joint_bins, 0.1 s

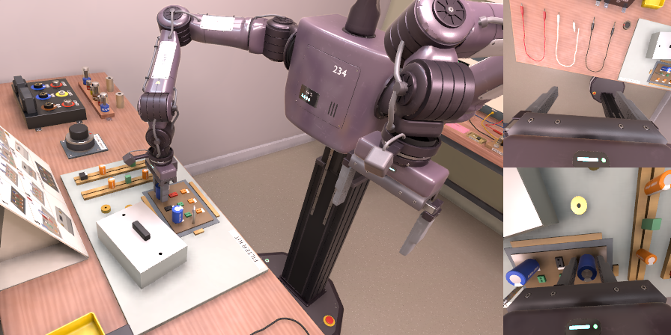R joints 87 53 -115 103 -63 -7 145, 434 -257 39, 0 0 -100, -11 -99 0, 39. L joints -11 141 23 102 -81 50 123, 433 341 429, 0 0 -100, 0 -100 0, 110. Torso joints 790. Base. Camera 870 485 789, -60 -55 -59, -74 65 14

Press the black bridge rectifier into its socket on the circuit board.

128 128 128 128 128 128 128 90 128 128 128 128 128 128 128 255 128 128 128 128
